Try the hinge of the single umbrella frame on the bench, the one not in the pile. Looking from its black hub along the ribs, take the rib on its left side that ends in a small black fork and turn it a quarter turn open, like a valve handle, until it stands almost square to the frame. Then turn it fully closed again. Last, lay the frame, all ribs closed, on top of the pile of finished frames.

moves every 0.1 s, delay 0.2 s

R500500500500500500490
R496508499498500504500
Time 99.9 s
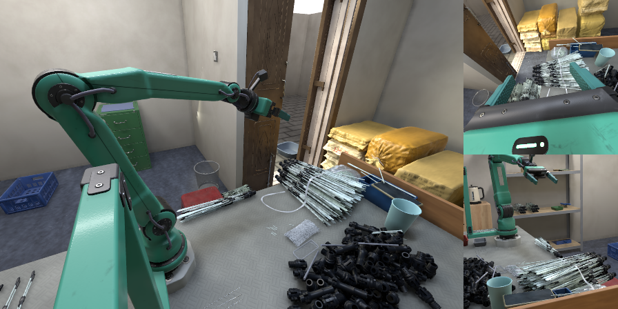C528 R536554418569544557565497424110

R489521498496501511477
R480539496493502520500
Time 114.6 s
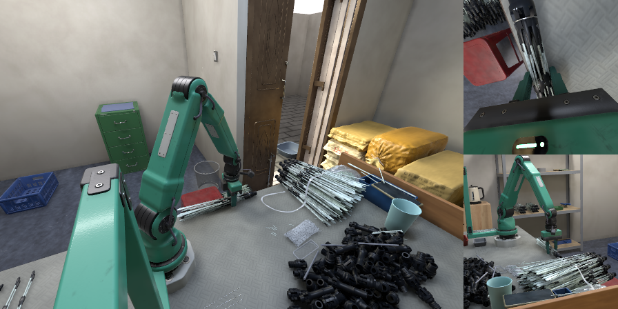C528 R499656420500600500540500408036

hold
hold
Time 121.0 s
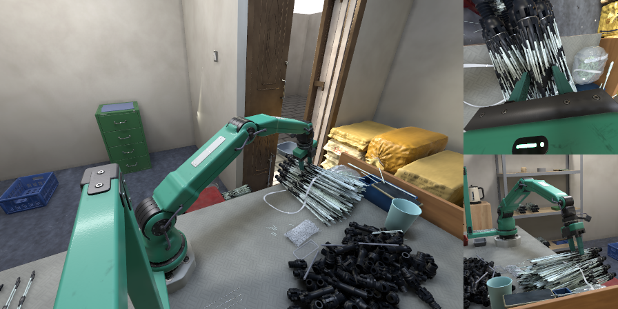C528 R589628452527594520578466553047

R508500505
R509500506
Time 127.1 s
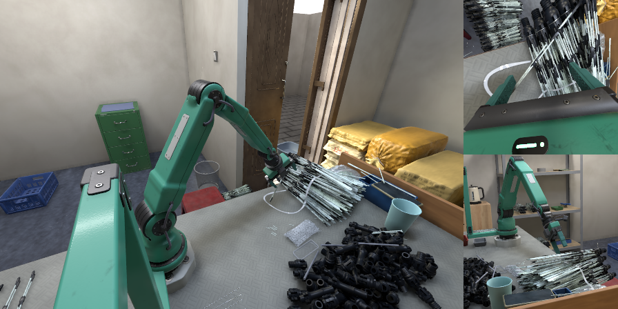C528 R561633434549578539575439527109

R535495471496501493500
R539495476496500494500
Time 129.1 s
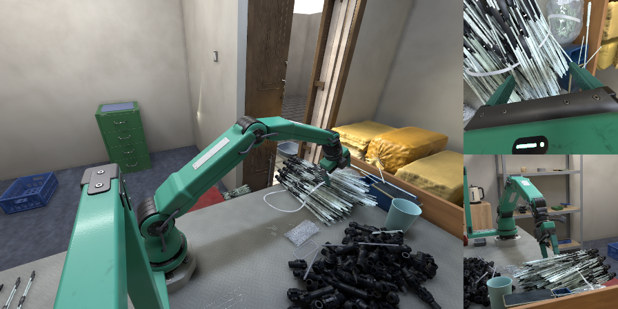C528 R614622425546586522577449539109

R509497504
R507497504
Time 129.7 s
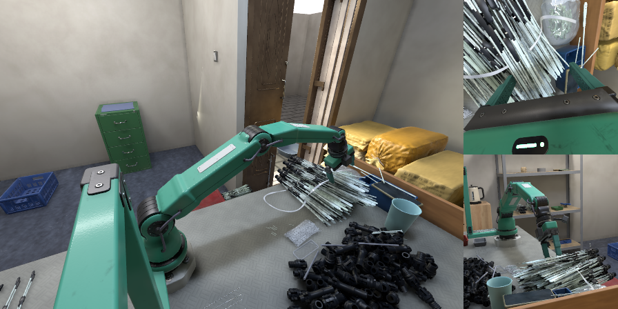C528 R618621427545587522577450539109

hold
R498500499
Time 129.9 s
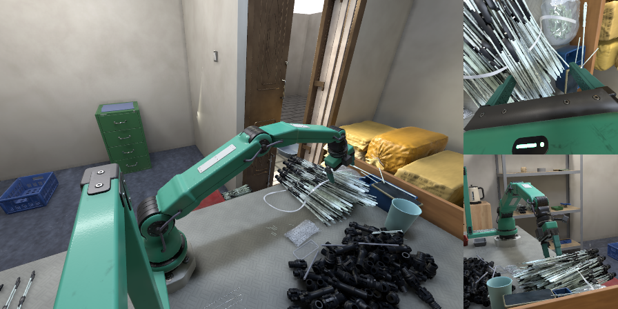C528 R618621427545587521577450539109

hold
hold
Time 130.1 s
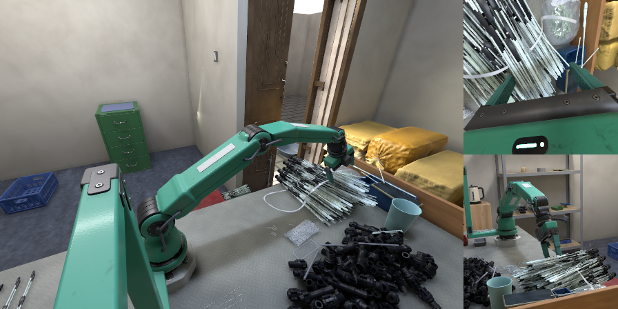C528 R617621427545587522577450539109

hold
R500500501500499500500
R500502502498496499500
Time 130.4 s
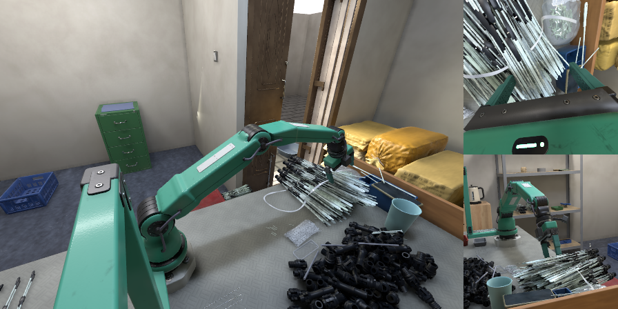C528 R617621426545587522577450539109

R500503504497493498500
R499505505496491498500
R500506505497493498500
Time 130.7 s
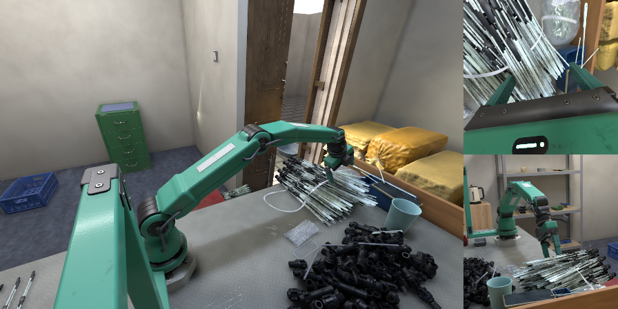C528 R617621427545587522577450540109

R500507503
R501507502
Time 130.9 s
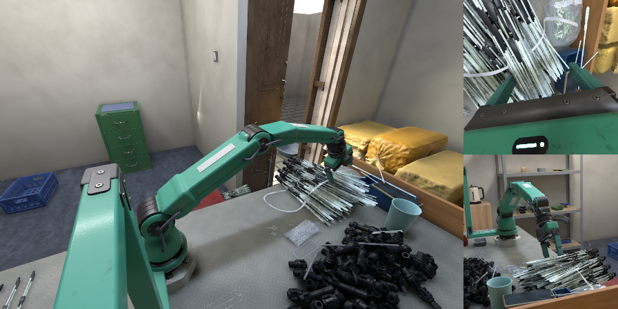C528 R617622427545587522574450545109

R500506502
R498505503
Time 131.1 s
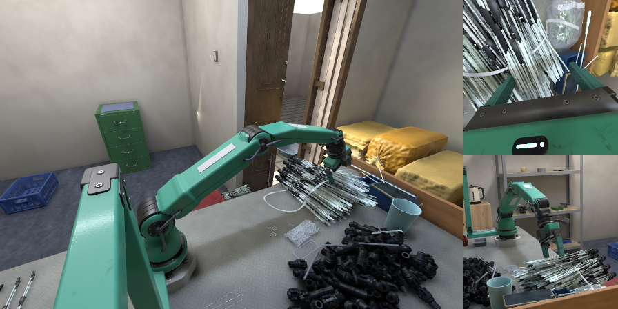C528 R617623428545587522572450548109

R500500500
hold
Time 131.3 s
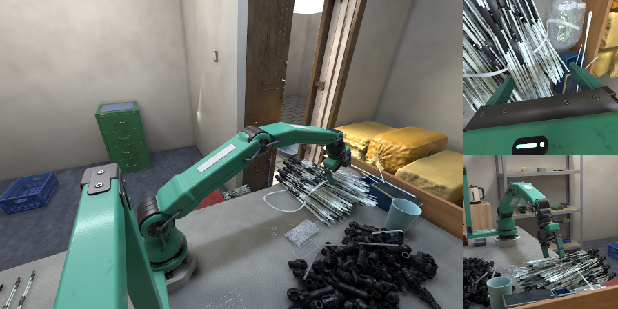C528 R617623428545587522572450549109

hold
hold
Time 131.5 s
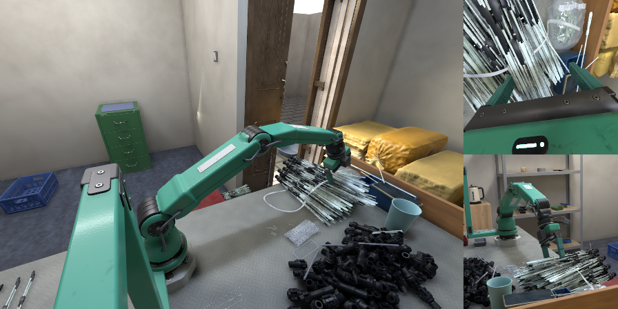C528 R617624428545587522572450549108

hold
hold
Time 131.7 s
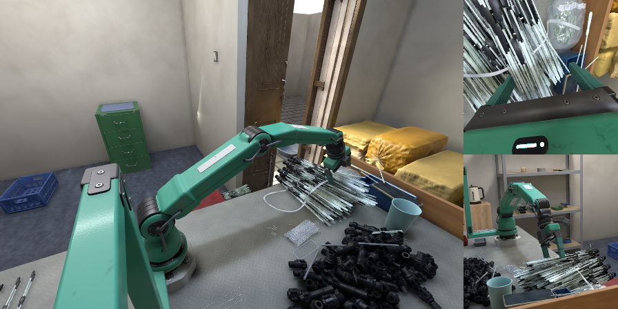C528 R617623428545587522572450548109

R496500504
R491500508501500500500
R487500514
R484500516502500501500
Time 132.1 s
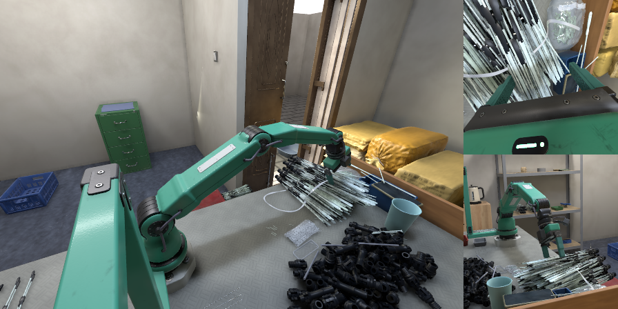C528 R617623429545587522572450548109

R484500518
R483500517502500501500
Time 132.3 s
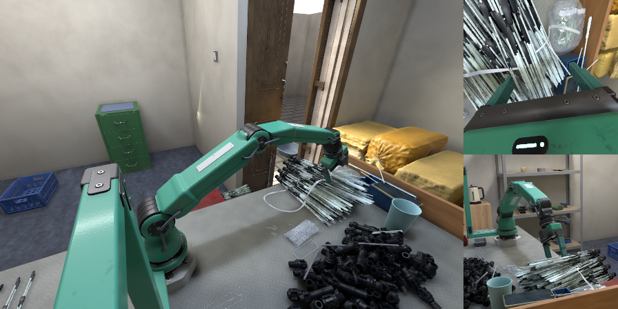C528 R615623431545587523572450548109

R485500516
R487500513501500501500
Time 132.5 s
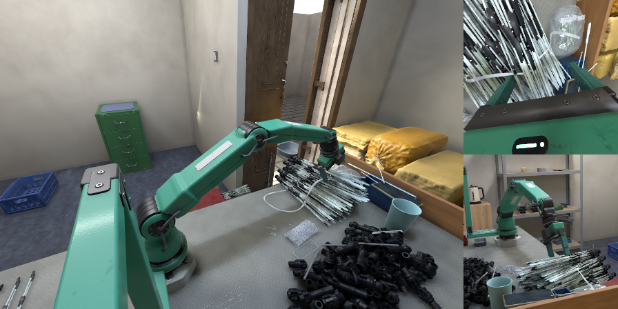C528 R612623434544586524572450548109

R491500510
R494499506
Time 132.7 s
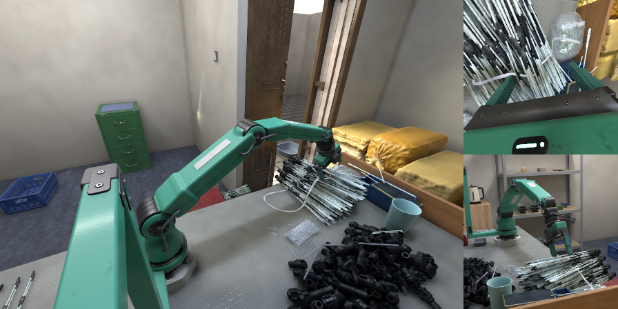C528 R610623436544587525573450547109

R497496504
R499493502
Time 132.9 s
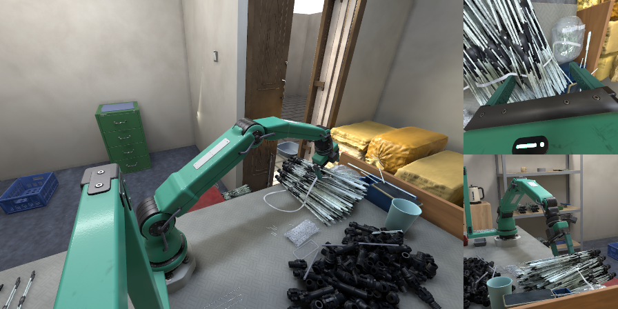C528 R608623438543587525573450547109

hold
R500496500
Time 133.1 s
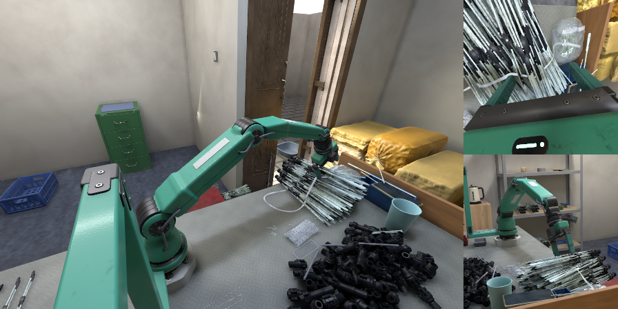C528 R608623438543587525573450547109

hold
hold
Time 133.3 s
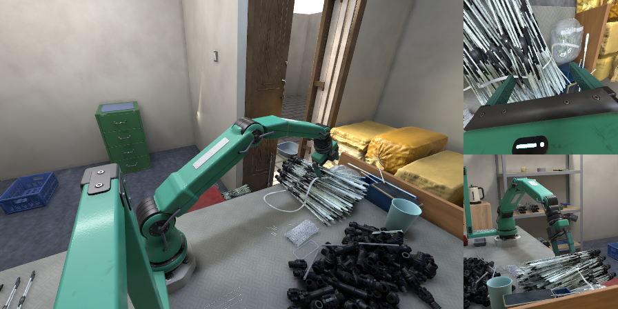C528 R608622438543587525573450547109

hold
R502499502499498499500
R504497504498496498500
R506497505498495498500
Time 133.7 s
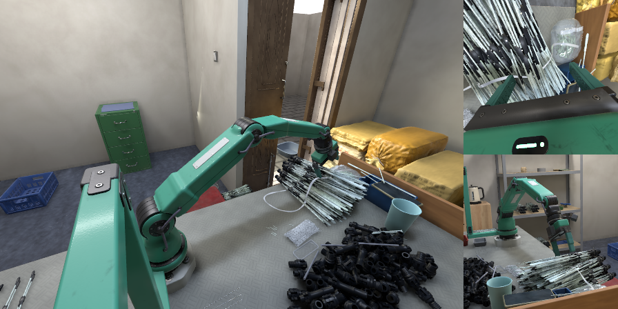C528 R608621438543587525573450547109

R507498505
R507499505
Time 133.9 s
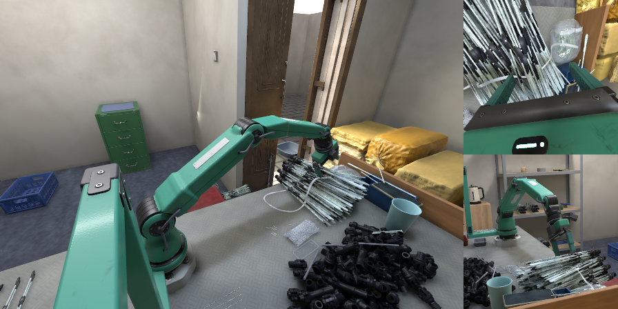C528 R608621439543586525572450549109

R507500505500500500500
R506501504
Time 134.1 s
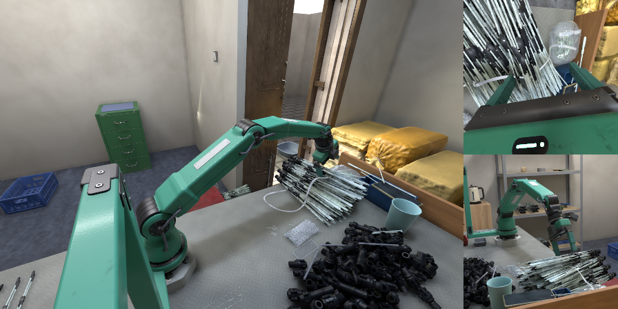C528 R609621439543586525570450551109

R505500504
hold
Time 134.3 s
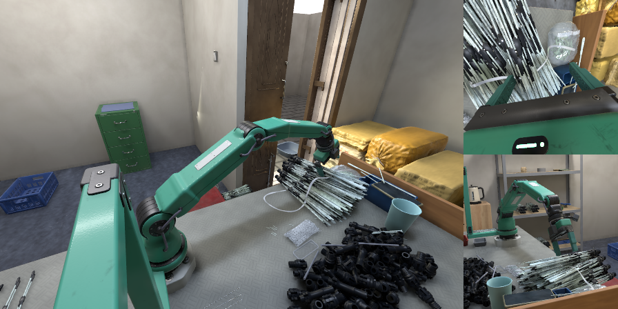C528 R610621440543586525570450551109

hold
hold
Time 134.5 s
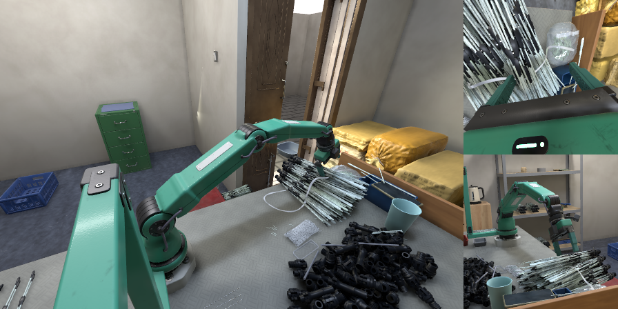C528 R611621441543586525570450551109

hold
R497498497
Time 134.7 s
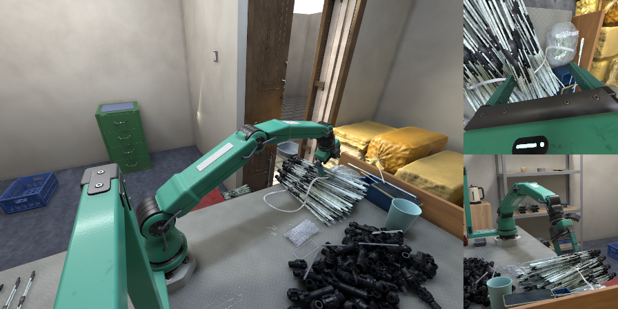C528 R612621441543586525570450551109

R493495495
R488484491
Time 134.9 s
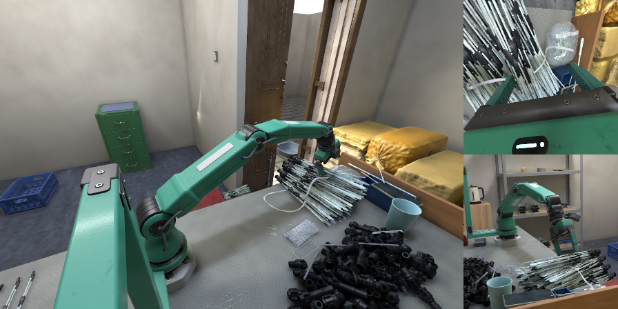C528 R612621441543586525570450551109

R483472488
R479456485
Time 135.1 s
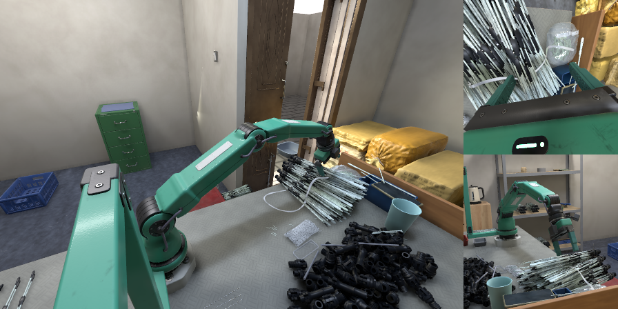C528 R611620440543586526570450551109

R476446483
R476444484
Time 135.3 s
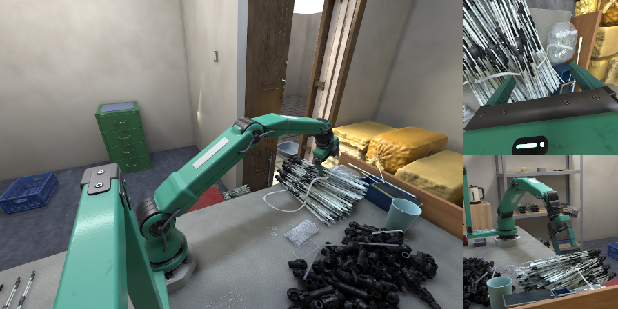C528 R608615438544586526570450551109

R479450486
R486466490
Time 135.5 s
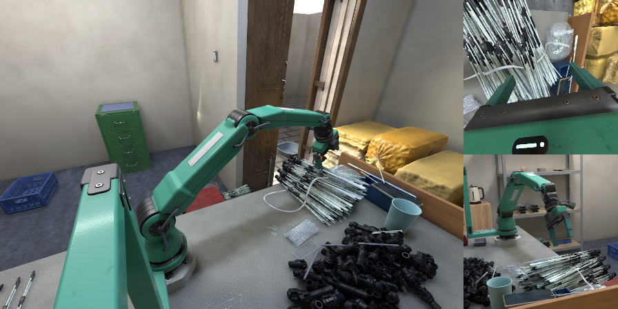C528 R604606436544586526570449551109

hold
hold
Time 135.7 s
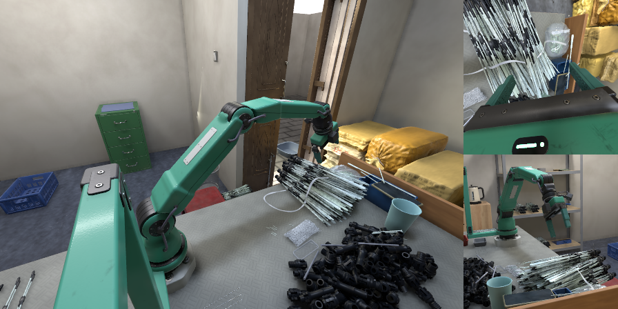C528 R600598433544586525570450551109

hold
hold
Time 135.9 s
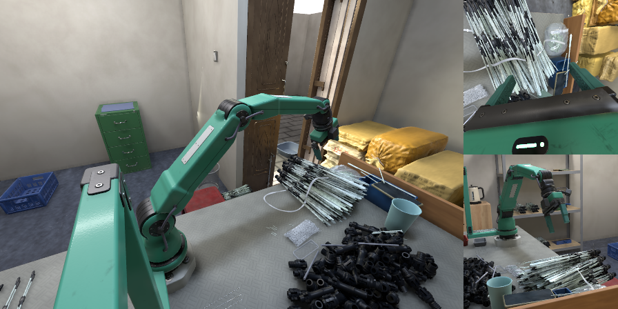C528 R599595433544586525570450551109

hold
hold
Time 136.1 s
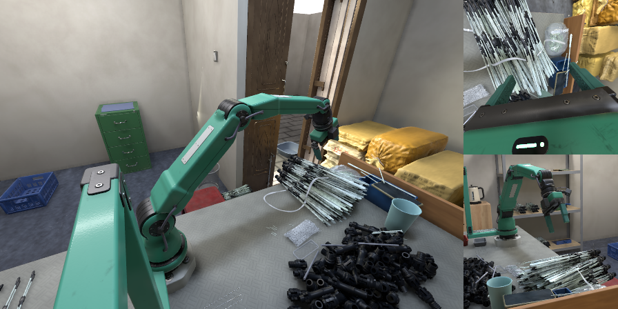C528 R599595432544586525570450551109

hold
hold
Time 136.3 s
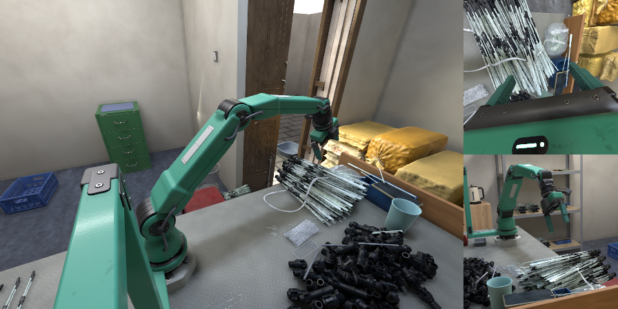C528 R599595432544586525570450551109

hold
hold
